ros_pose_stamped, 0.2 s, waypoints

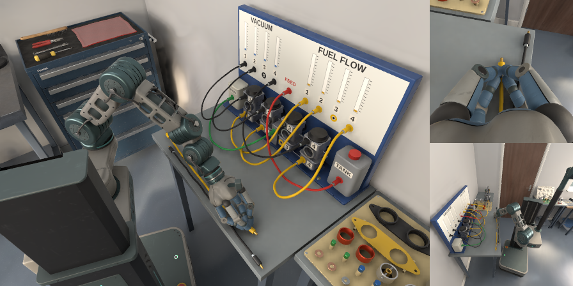R -173 -440 29, -62 -36 -70, 7 86 -50, 5, tips 0 -8 159, 11 0 160, 0 16 157, -16 0 157. Base. Camera -591 -283 800, 70 -14 -70, -26 -96 -7
pose: {position: {x: -0.1732, y: -0.4403, z: 0.0286}, orientation: {x: -0.118, y: -0.913, z: 0.236, w: 0.311}}
gripper: {position: 0.0046}
thumb: {thumb_x: 0.0000, thumb_y: -0.0080, thumb_z: 0.1590}
index: {index_x: 0.0109, index_y: 0.0000, index_z: 0.1598}
middle: {middle_x: 0.0000, middle_y: 0.0156, middle_z: 0.1571}
ring: {ring_x: -0.0159, ring_y: 0.0000, ring_z: 0.1568}
base: {forward: 0.0000, left: 0.0000, turn_left: 0.000}

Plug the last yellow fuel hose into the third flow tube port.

pose: {position: {x: -0.1724, y: -0.4410, z: 0.0715}, orientation: {x: -0.114, y: -0.914, z: 0.237, w: 0.310}}
gripper: {position: 0.0000}
thumb: {thumb_x: 0.0000, thumb_y: 0.0016, thumb_z: 0.1541}
index: {index_x: -0.0022, index_y: 0.0000, index_z: 0.1533}
middle: {middle_x: 0.0000, middle_y: 0.0081, middle_z: 0.1534}
ring: {ring_x: -0.0094, ring_y: 0.0000, ring_z: 0.1532}
